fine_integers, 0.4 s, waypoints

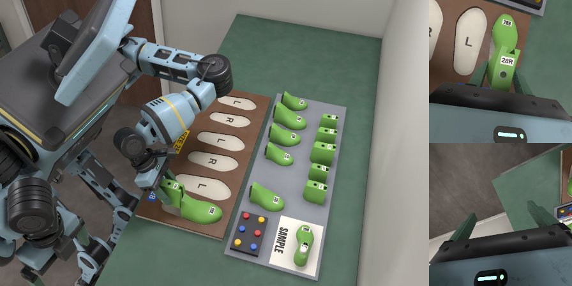R 401 -372 298, 0 0 -100, 0 100 0, 110. L 403 1 79, 48 9 -87, 19 -98 0, 53. Base. Camera 851 -580 1099, -31 59 -74, 88 47 0
40095,-37204,29801,4,31410,4,11000,40283,61,7927,-29787,-2781,-7831,5284,0,0,0

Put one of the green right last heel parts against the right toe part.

40141,-37120,29751,5,31408,4,11000,40460,154,4527,-29808,-2603,-7932,4215,-29,-17,0
